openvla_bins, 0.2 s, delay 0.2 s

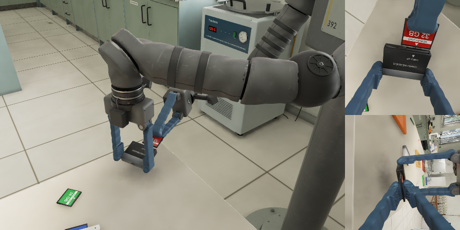R -40 49 715, -46 68 -58, -13 -69 -71, 2. L -92 102 659, -1 85 52, 88 26 -40, 68. Camera 492, -1 -84 -54

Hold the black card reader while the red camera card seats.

126 130 126 128 128 128 0 128 128 128 128 128 128 120
